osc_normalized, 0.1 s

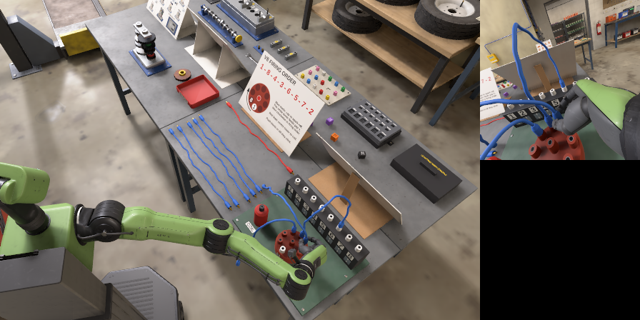R -32 -790 986, 78 7 -63, 5 -100 -4, 3, tips 16 34 124, 18 60 125, 7 46 62, -10 43 56. Base. Camera -457 -487 2113, 58 -10 -81, -16 -99 0

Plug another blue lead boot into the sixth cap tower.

[0.001, 0.001, -0.004, 0.020, -0.040, -0.026, 1.00, 0.000, 0.000, 0.000, 0.000, 0.000, 0.000, 0.000, 0.000, 0.000, 0.000, 0.000, 0.000, 0.000, 0.000, 0.000]
